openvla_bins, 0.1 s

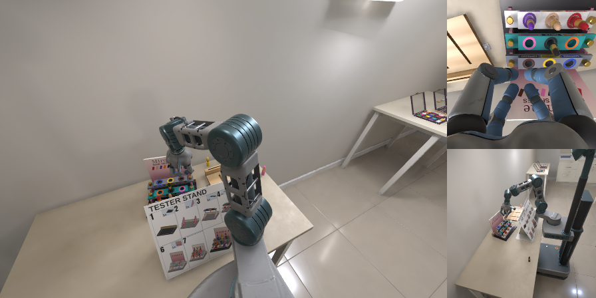R -194 97 776, -7 60 80, -84 -47 28, 21, tips 0 -20 157, 20 0 158, 0 20 158, -20 0 157. Base. Camera 757, 0 -78 -63

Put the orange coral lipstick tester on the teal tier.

143 117 129 128 128 128 34 128 128 128 128 128 128 128 128 128 128 128 128 128 128 128
